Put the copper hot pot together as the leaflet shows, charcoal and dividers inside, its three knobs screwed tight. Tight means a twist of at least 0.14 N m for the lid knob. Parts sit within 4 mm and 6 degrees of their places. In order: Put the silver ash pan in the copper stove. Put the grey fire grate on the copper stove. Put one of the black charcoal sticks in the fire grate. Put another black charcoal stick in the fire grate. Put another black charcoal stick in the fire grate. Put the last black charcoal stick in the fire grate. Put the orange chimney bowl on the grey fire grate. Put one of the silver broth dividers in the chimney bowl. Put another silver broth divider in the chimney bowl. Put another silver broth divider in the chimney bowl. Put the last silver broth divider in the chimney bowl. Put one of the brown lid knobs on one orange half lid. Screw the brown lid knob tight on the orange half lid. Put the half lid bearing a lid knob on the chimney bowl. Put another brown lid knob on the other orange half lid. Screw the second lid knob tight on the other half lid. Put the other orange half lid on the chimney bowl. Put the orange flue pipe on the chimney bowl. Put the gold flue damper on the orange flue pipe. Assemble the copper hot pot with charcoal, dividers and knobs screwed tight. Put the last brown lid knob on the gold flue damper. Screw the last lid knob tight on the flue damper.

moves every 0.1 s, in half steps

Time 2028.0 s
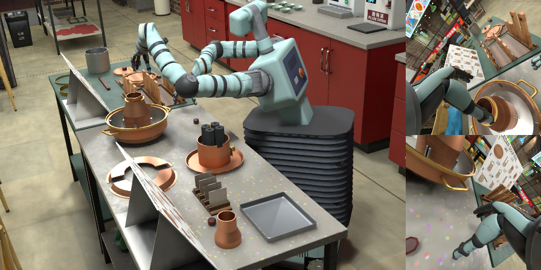C526 R464715781500600499405501532081t513489603i518589604m504590605e507672845 L425661746501600500565499424081t513511603i518411604m503410606e475656676

B474524499
B475522499
B484514499
hold
hold
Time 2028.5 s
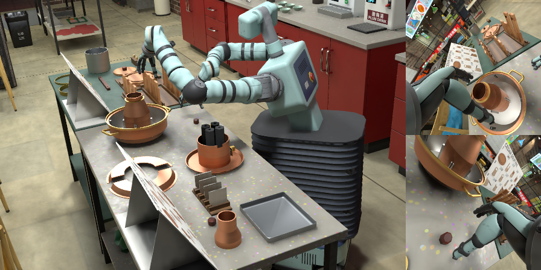C526 R471714767500600500405500532081t513489603i518589604m504590605e513673833 L432660731500600501565501424081t513511603i518411604m503410606e480656665

hold
hold
hold
hold
hold
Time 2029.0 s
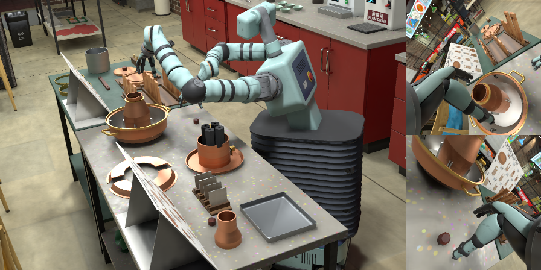C526 R471714768500600500405500532081t513489603i518589604m504590605e512672833 L431660732500600501565500424081t513511603i518411604m503410606e481656664

hold
hold
hold
hold
hold
